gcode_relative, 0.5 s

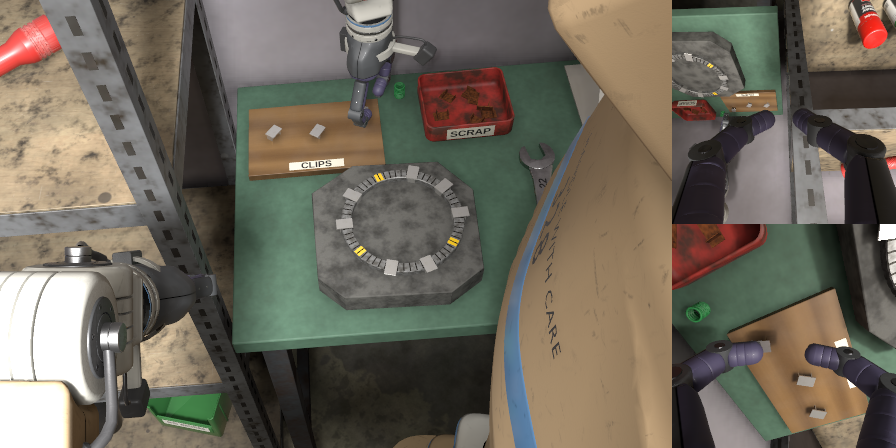R 308 -470 68, -1 1 -100, 20 98 0, 31, tips 0 -24 130, 0 23 131. L 420 -32 290, 15 -54 -83, 97 26 0, 14, tips 0 15 146, 0 -15 147. Base. Camera 168 264 896, 15 -53 -83, -98 -19 -6

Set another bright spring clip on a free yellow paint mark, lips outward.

T1 G91 G1 X19.9 Y-25.6 Z-33.1 A0.2 B0.2 C5.5 S30.5
T2 G91 G1 X0.0 Y0.0 Z0.0 A0.0 B0.0 C0.0 S14.2
